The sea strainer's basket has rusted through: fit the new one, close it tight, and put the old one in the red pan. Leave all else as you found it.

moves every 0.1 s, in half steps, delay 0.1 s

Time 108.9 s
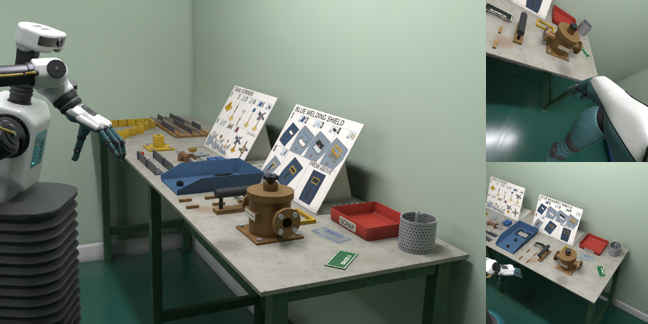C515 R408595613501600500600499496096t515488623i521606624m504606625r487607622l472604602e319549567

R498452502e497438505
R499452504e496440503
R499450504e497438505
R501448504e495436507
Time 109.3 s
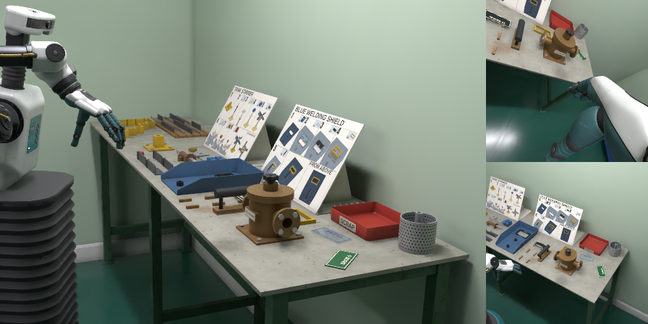C515 R408586613501600500600499496096t515488623i521606624m504606625r487607622l472604602e317535570

R500452502e497442505
R500452502e497444505
R500452502500500500500e498446502
R499450504e499444504
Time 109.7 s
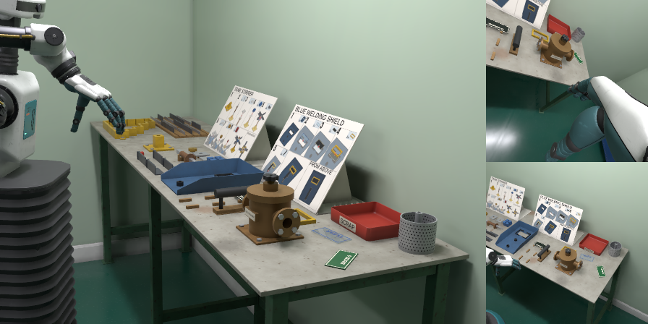C515 R409577613501600500600499496096t515488623i521606624m504606625r487607622l472604602e317521572

R499454504e498446502
R501454504e498446502
R500454502e500448502
R502450502e498446502
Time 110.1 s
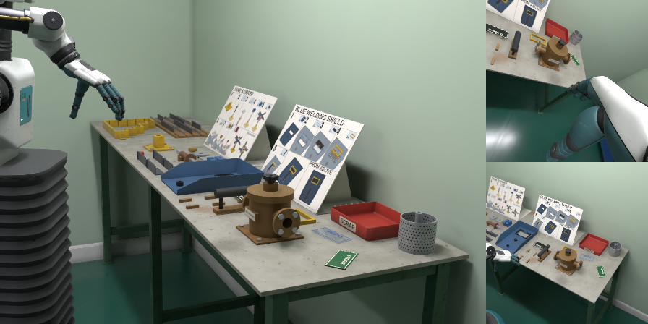C515 R409568613501600500600499496096t515488623i521606624m504606625r487607622l472604602e316509574

R500448502e498446502
R501450504e500446502
R501450504500500502500e500446502
R501454504e502450500
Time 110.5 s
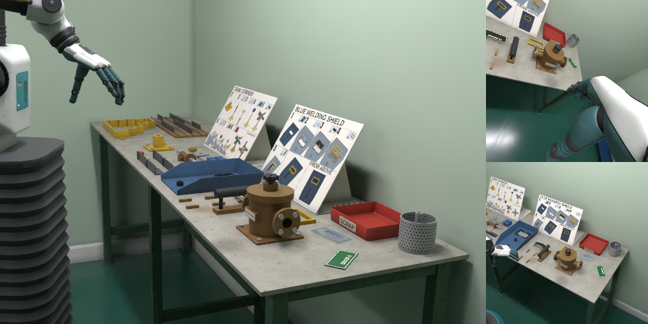C515 R409558613501600500600499496096t515488623i521606624m504606625r487607622l472604602e316496576

R502454502e502452500
R502456502e502454498
R502462502e503458495
R501472504e503466493
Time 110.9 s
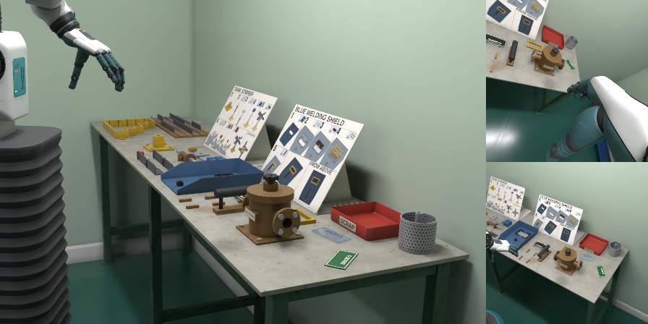C515 R409550613500600500600500496096t515488623i521606624m504606625r487607622l472604602e316485577

R501482504e503482493
R501492504
hold
hold
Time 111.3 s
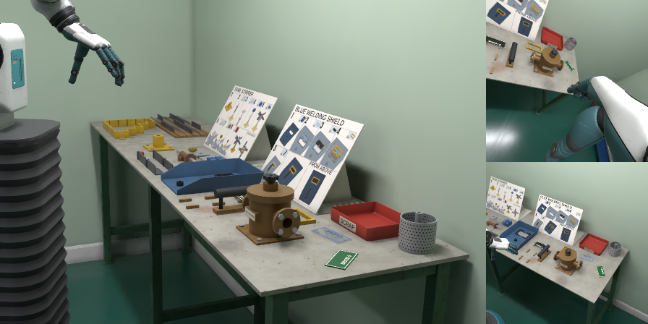C515 R409548613500600500600500496096t515488623i521606624m504606625r487607622l472604602e317479577

hold
hold
hold
B501498504
B504494516
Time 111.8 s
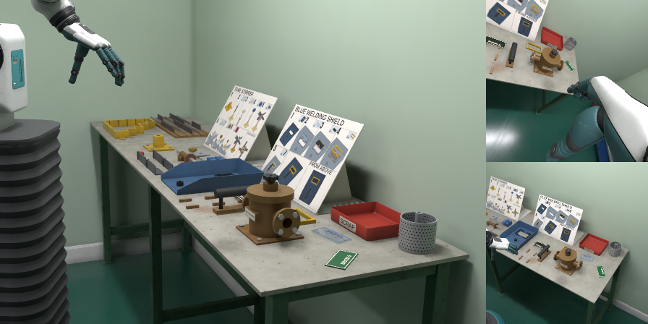C515 R409547613500600500600500496096t515488623i521606624m504606625r487607622l472604602e317480577

B509488532
B513482547
B517477559
B519474566
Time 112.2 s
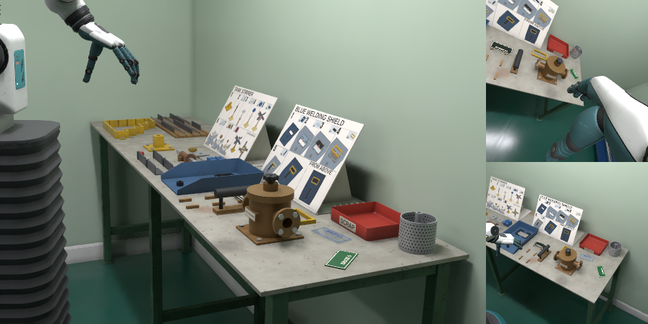C515 R419547617500600500600500506096t515488623i521606624m504606625r487607622l472604602e329480572

B521473570
B521473570
B519475567
B516478559
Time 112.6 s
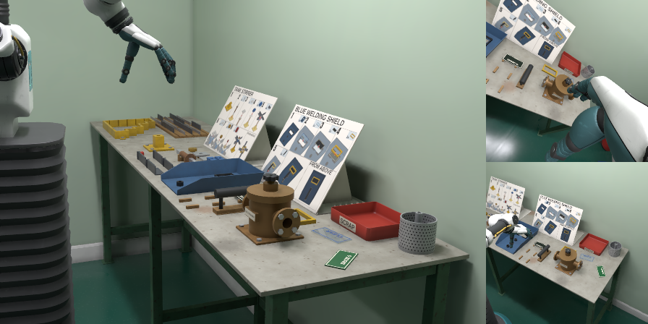C515 R440547628500600500596500527096t515488623i521606624m504606625r487607622l472604602e360480566

B513482547
B510487533
B505493518
hold
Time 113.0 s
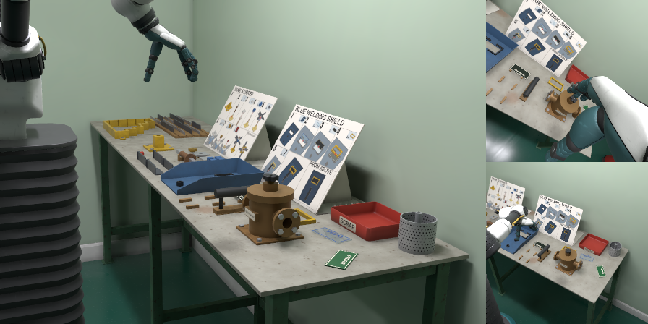C515 R452548637500600500592500539096t515488623i521606624m504606625r487607622l472604602e382479566

hold
hold
hold
hold
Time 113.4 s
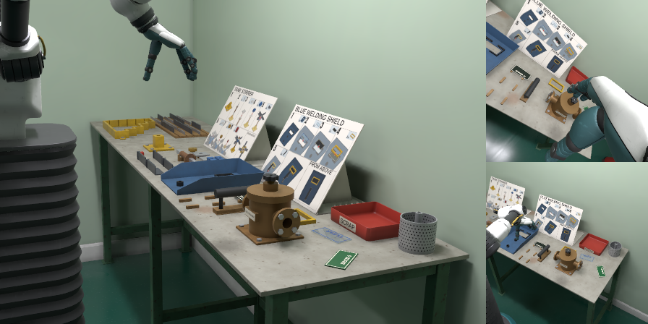C515 R450547637500600500592500539096t515488623i521606624m504606625r487607622l472604602e383479566

hold
hold
hold
hold
